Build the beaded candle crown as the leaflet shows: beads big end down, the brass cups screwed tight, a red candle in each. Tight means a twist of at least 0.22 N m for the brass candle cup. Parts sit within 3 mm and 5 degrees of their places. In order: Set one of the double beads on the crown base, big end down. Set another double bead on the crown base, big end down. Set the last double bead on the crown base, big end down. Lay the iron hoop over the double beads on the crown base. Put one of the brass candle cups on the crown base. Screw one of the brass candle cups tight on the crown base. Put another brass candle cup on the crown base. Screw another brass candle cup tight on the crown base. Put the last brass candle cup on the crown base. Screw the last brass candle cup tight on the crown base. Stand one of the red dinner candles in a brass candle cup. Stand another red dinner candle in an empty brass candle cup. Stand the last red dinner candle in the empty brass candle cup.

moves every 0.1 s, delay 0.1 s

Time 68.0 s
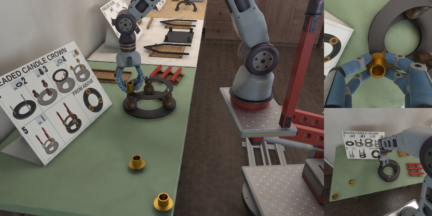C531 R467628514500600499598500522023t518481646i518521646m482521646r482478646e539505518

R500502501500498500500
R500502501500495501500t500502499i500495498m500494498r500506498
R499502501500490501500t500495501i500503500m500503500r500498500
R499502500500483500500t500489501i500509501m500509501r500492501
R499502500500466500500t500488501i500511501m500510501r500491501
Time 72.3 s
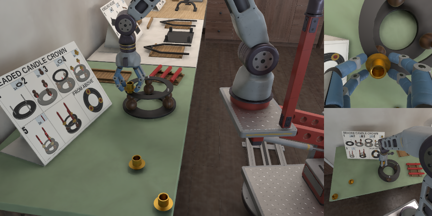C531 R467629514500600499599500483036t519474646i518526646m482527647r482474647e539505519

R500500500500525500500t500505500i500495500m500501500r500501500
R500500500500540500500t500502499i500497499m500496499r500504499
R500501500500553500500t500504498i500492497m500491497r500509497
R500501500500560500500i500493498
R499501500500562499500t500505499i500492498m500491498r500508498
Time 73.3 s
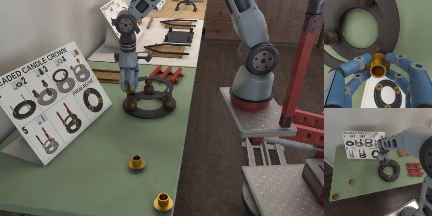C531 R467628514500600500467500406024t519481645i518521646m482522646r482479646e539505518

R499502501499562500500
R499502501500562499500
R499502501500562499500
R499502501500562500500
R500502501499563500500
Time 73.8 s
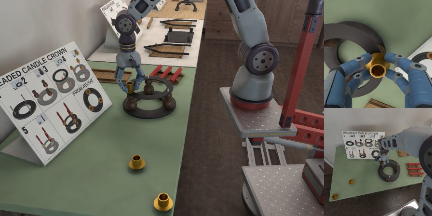C531 R467628514500600500401500485023t519481646i518520646m482521646r482478646e539505518

R500502501499563500500
R500502501499562500500
R500502501500562500500
R500502501500562500500
R500502501499562500500
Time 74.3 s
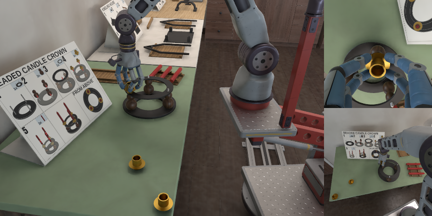C531 R467628514500600499433501574023t519481646i518520646m482521646r482478646e539505518

R500502501499562500500
R500502500500562500500
R500502500500562500500
R500502500500563500500
R499502500500563500500
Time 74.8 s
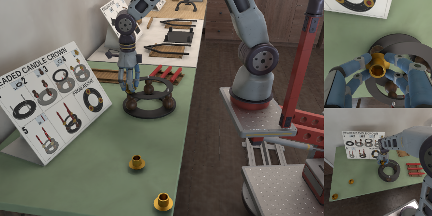C531 R467629514500600499534501594023t519481646i518520646m482521646r482478646e539505519

R499502500500562500500
R499502500500558500500
R499502500500538500500
R499502500500516500500
hold
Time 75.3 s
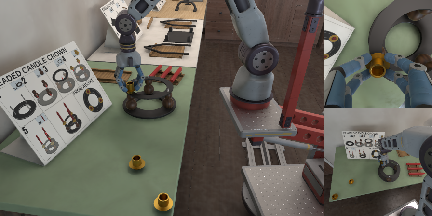C531 R467629514500600499597500525023t519481646i518520646m482521646r482478646e539505518

hold
R499502501500497500500r500513496
R499502501500495501500t500501499i500494498m500494498r500508498
R499502500500490501500t500494501i500503500m500503500r500498500
R499502500500483500500t500489501i500509500m500509500r500492500
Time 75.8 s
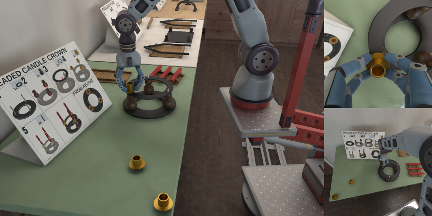C531 R467629514500600499597500524023t519481646i518520646m482521646r482478646e539505519

R499502500500465500500t500489501i500511501m500510501r500490500
R500502501500448501500i500510501m500510501
R500500500500439501500t500498500i500504500m500504500r500497500
R500500500501438501500m500501500
R500500500501438500500i500499500m500499500
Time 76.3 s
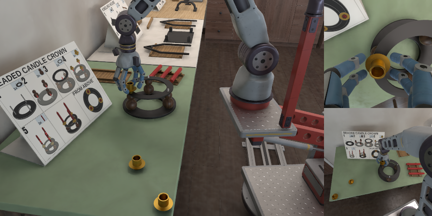C531 R467629514500600499561501579046t519469647i518531647m482532647r482469646e539505519

R500500500500437500500
R500500500500437500500
R500500500500438501500
R500500500500438501500
R500500500500438500500
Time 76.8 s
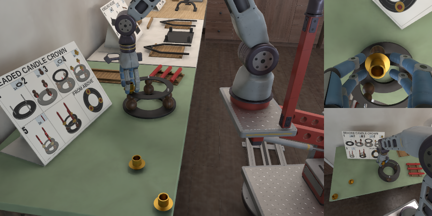C531 R467629514500600499458501591045t519469647i518531647m482531646r482469646e539505518

R500500500500438500500
R500500500500437500500
R500500500500437501500
R500500500500438501500
R500500500501438500500
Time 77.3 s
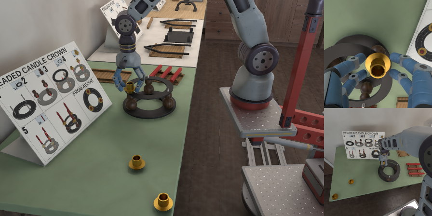C531 R467629514500600499400500504045t519469647i518531647m482531646r482469646e539505519

R500500500501438500500
R500500500500437500500
R500500500500438500500
R500500500500438500500
R500500500500438501500
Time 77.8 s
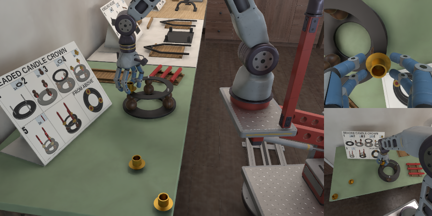C531 R467629514500600499451499413045t519469647i518531647m482531646r482469646e539505519

R500500500500437501500
R500500500501437501500
R500500500501437500500
R500500500500438500500
R500500500500438500500
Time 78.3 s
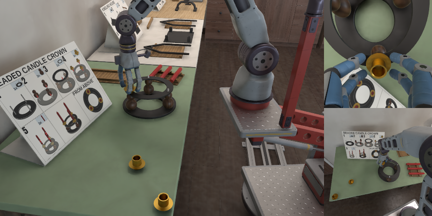C531 R467629514500600499564500423045t519469647i518531647m482531646r482469646e539505519

R500500500500442501500
R500500500500462501500
R500500500500484500500
hold
hold
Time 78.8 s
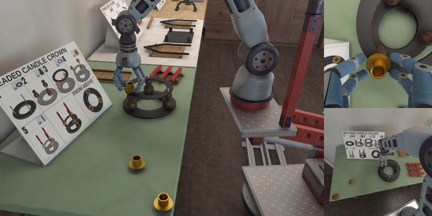C531 R467629514500600499598500479045t519469647i518531647m482531646r482469646e539505519

R500500500500502500500t500502500i500498500m500498500r500501500
R500500500500503500500t500505500i500495500m500495500r500505500
R500500500500504500500i500495500
R500500500500506500500t500505500i500495500m500495500r500504500
R500500500500515500500t500505500i500495500m500495500r500504500
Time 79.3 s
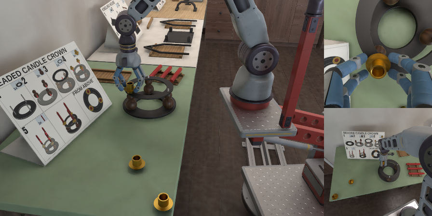C531 R467629514500600499597500475036t519474647i518526647m482527646r482473646e539505519

R500500500500525500500t500505500i500499500m500500501r500504500
R500500500500538500500t500501500i500499500m500499500r500501500
R500501500500549500500t500503499i500493498m500492498r500505499
R500501500500555499500t500505498i500490497m500488496r500507498
R499501500500557499500m500490497
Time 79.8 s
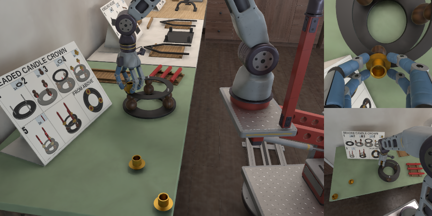C531 R467629514500600499573500431031t519477647i518524646m482525647r482476646e539505519

R499502500500557500500t500506498i500492498m500492498r500507498
R499502500500557500500t500505499i500491498m500490498r500508498
R499502501499557500500t500505499i500489497m500489497r500510497
R499502501499557500500t500506499i500488497m500488497r500511497
R499502501500556500500i500488496
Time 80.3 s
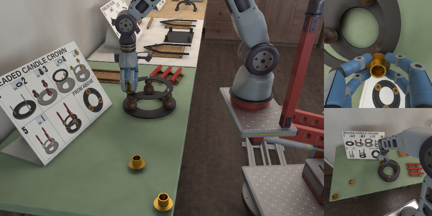C531 R467629514500600499482499402023t519482645i518521646m482522646r482478646e539505518

R499502501500556499500r500511497
R499502501500557499500
R499502501500557500500
R499502501500557500500
R499502501499557500500
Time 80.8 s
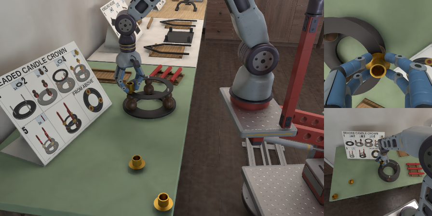C531 R467629514500600500404500471022t519482646i518521646m482521646r482479646e539505518

R499502501499557500500
R500502501500556500500
R500502501500556500500
R500502501500557500500
R500502501500557500500
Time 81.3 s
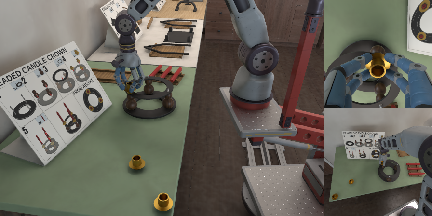C531 R467629514500600499423501564022t519482646i518520646m482521646r482478646e539505518

R500502501500556500500
R500502501500550500500
R500502501500543500500
R500502501500532500500
R500502500500522500500
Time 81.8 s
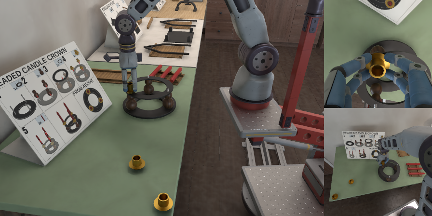C531 R467629514500600499499501600022t519482646i518520646m482521646r482478646e539505519

R500502500500512500500
hold
hold
R500502500500511500500
R500502500500521500500
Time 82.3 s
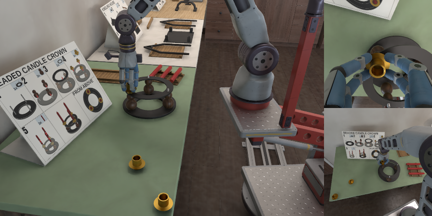C531 R467629514500600499513501599022t519482646i518520646m482521646r482478646e539505519

R500502500500518500500
hold
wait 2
R500501500t499505498i500490497m500490497r500511497
R500500500t499500499i500496499m500496499r500505499
R500499500t499494500i500504500m500503500r500498500
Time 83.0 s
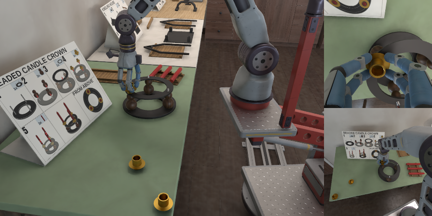C531 R467629514500600499532501595022t519481646i518520646m482521646r482478646e539505519

R500495500t500493501i500506501m500505501r500496501
R500484499t500493501i500507501m500506501r500495501
R501475494t500497500
R503476475t500499500i500501500m500501500r500499500
R506483455
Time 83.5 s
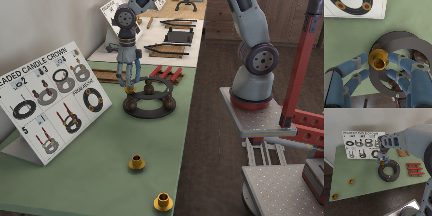C531 R467621510500600499533501594037t518474646i518526647m482526647r482474647e544503517

R509489444500497500500
R510492442500492500500
R511495442500479500500
R512499442500466500500
R513506444500456500500
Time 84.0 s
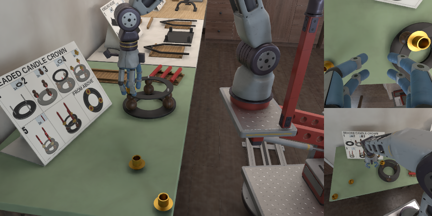C531 R472617484500600500513500599036t518474646i518526647m482526647r482474647e547502509

R512514445500452500500
R510520446499450500500
R507522446499450500500
R506522446500450500500
R505522445500450500500
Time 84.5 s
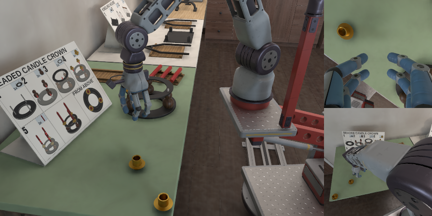C531 R478626453500600500428500569036t518474646i518526647m482526647r482474647e543507493

R505521445500453500500
R504520447499460500500
R503516456499473500500
R502513468499486500500
R501507482
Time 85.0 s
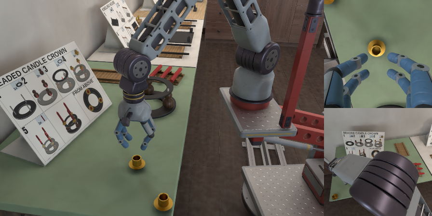C531 R480635430500600500401500517036t518474646i518526647m482526647r482474647e538516478

hold
hold
R500500501500500500500
R500502501t500501500i500498500m500498500r500503500
R499514500t500505500i500495500m500495500r500506500
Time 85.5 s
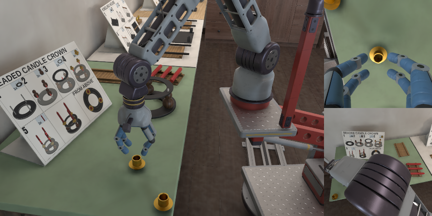C531 R480636428500600500401500516036t518474646i518526647m482526647r482474647e538517477

R499527500i500495500m500495500
R500533501t500505500i500495500m500495500r500506500
R500528501t500505500i500495500m500495500r500506500
R500517500t500505500i500495500m500495500r500506500
R500507500t500505500i500495500m500495500r500506500
